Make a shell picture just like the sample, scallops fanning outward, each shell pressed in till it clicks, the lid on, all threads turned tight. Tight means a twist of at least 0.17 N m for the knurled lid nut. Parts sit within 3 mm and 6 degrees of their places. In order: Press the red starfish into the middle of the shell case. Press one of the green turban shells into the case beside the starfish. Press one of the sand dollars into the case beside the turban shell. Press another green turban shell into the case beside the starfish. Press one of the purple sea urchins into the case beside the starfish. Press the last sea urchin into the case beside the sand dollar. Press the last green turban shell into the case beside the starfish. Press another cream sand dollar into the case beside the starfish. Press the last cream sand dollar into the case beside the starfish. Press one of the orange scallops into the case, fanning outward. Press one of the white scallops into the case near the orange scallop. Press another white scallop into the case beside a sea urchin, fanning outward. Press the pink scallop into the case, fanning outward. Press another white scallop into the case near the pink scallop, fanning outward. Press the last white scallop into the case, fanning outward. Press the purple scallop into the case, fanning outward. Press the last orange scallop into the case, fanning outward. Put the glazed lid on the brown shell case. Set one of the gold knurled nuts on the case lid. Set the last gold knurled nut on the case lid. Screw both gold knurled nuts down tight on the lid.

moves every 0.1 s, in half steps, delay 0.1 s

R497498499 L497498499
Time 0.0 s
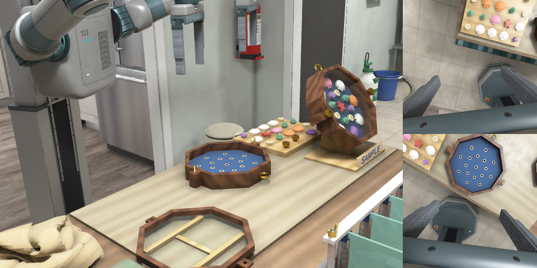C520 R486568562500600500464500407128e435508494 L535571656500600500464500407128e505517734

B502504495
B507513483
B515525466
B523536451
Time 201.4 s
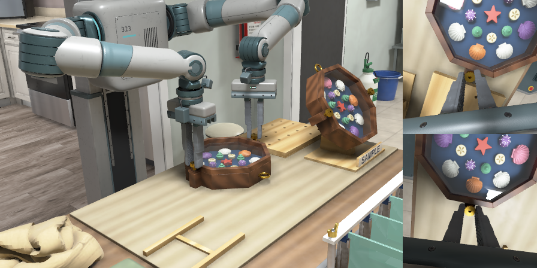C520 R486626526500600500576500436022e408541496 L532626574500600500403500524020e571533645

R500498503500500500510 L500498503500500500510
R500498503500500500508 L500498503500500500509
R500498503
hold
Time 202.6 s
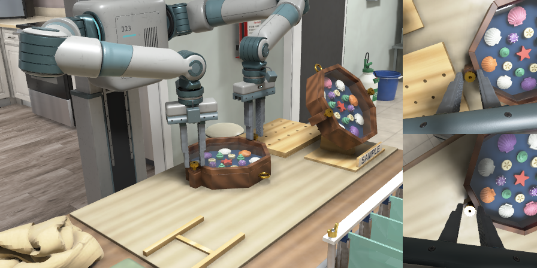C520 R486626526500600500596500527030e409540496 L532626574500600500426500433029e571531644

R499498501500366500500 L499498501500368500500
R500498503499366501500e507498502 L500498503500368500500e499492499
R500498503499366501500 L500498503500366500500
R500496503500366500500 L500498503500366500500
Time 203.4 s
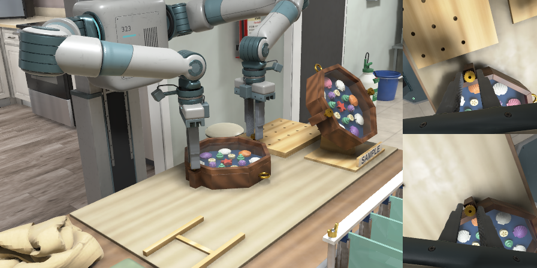C520 R486626526500600500464500593030e409540496 L532626574500600500574500433029e569527643

R500498503500366500500 L500498503499368499500
R499498501500366500500e503500500 L500498503500366500500
R499498501500366500500 L499498501499366501500
R499498501500368500500 L499498501500366500500e494488494
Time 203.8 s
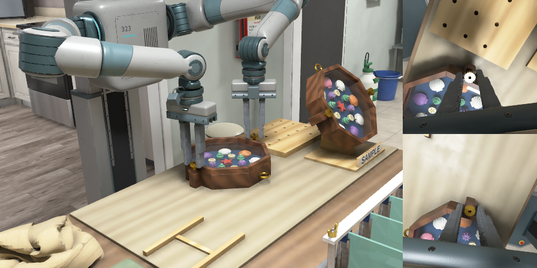C520 R486626526500600500408500540030e408540496 L532626574500600500600500505029e569525643

R500498503500368500500e507498502 L499498501500366500500
R500498503500366500500 L499498501500366500500
R500496503500366500500 L499498501499366499500
R499498501500366500500 L500498503499368499500
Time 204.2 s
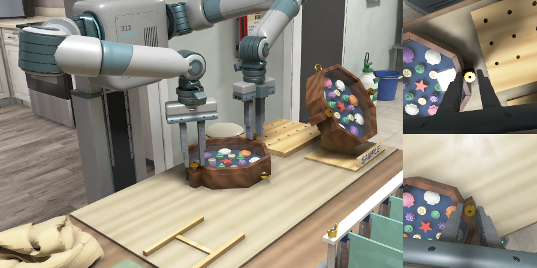C520 R486626526500600500407500463030e409540496 L532626574500600500567500574029e568522642

R499498501500368500500e504500501 L500498503500368500500e492484494
R499498501499368499500 L500498503500368500500
R500498503499366499500 L499498501500366500500
R499498501497366500500 L499498501500366500500
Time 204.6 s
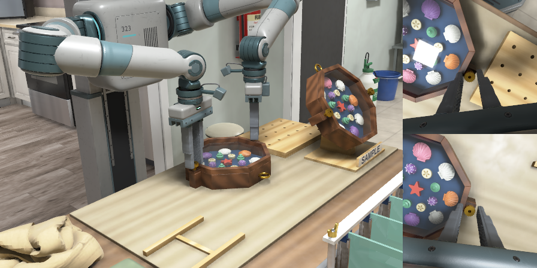C520 R486626526501600500460501408030e408540496 L532626574500600500495500600029e566519641

R499498501499390501500e507496502 L499498501500390500500
R500498503499432501500 L500498503500432500500
hold
R500496503500492500500
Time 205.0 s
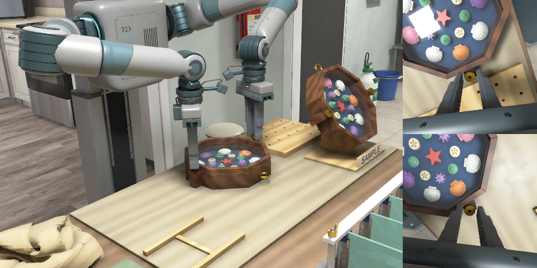C520 R486626526500600500508500400030e409539496 L532626574500600500448500586029e566518641

R499496501500498500480 L500498503500500500481
R499498501
hold
hold
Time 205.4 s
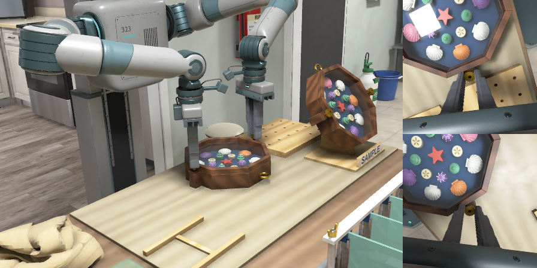C520 R486626526500600500509500400022e409539496 L532626574500600500448500586020e566518641

R499498501500524500500 L499498501500524500500
R499498501500566500500 L499500501500564500500e503510497
R499498501500604500500 L499500501500604500500
R499498501500626500500 L499500501500624500500
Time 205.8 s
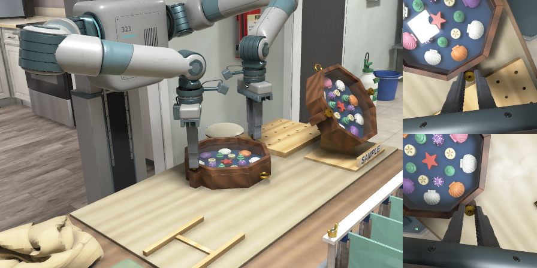C520 R486626526500600500479500402022e409539496 L532626574500600500476500597020e566518641

R499498501500632500500 L499500501500632500500
R499498501500634500500e503502500 L497500503500632500500e508520506
R499498501500634500500 L497500503500634500500
R499498501500634500500 L499500504500634500500
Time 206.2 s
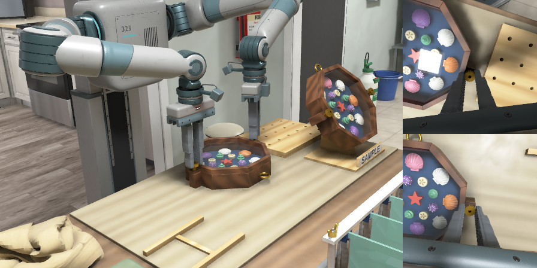C520 R486626526500600500416500445022e409540496 L532626574500600500550500586020e567522642

R499498501500634500500 L499500504500634500500e506518503
R499498501499632499500 L499500504500632500500
R499498501499632499500e504496501 L499500504500632500500
R499498501499634499500 L499500504500632500500
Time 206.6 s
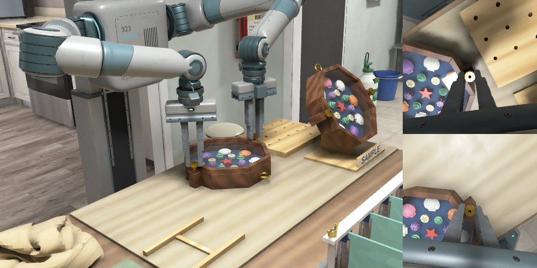C520 R486626526500600500402500520022e409540496 L532626574500600500597500526020e568524643

R499498501499634499500 L499500504500634500500e506516503
R499498501499634499500 L500500503500634500500
R499498501499634499500 L500500503500634500500
R499498501499634499500 L500500503500634500500
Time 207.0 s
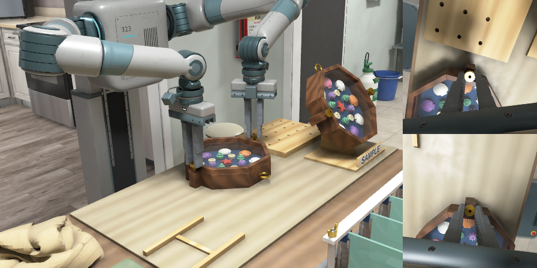C520 R486626526500600500445500584022e409540496 L531626574500600500586500449020e569526643

R499498501500634500500e503502500 L500500503500634500500e503514500
R499498501500632500500 L500500503500634500500
R499498501500632500500 L500500503500632500500
R499498501500632500500 L500500503500632500500
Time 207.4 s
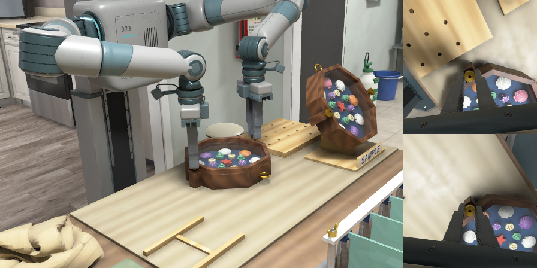C520 R486626526500600500520500598022e409540496 L531626574500600500525500403020e570529644

R499498501500634500500e504500501 L500500503500632500500e501512499
R499498501500634500500 L500500503500634500500
R499498501500634500500 L500500503500634500500
R499498501500634500500 L500500503500634500500
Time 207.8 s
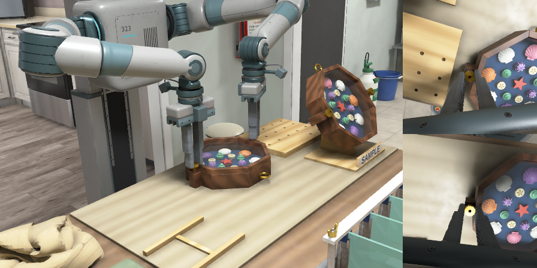C520 R486626526500600500584500555022e408540496 L531626574500600500450500414020e571530644

R499498501500634500500e504500501 L500500503500634500500e501510499
R499498501500634500500 L500500503500634500500
R499498501500634500500 L500500503500634500500
R499498501500634500500e503502500 L500500503500632500500
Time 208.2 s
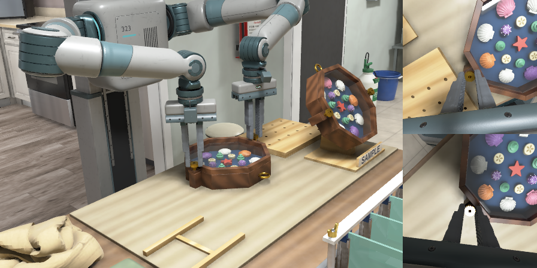C520 R486626526500600500598500479022e409541496 L531626574500600500403500475020e571532645

R499498501500610500500 L499500501500610500500
R499498501500568500500 L499498501500568500500
hold
hold
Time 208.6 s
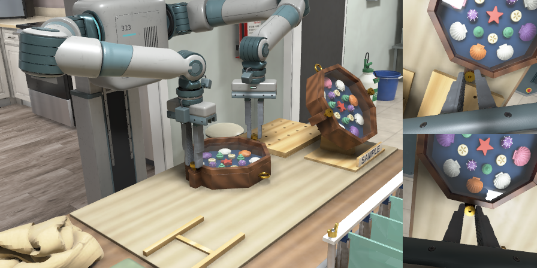C520 R486626526500600500577500436022e409541496 L532626574500600500403500523020e571533645

hold
hold
R499498501500500500510 L499498501499500499510
R499498501500500500508 L499498501499500499509
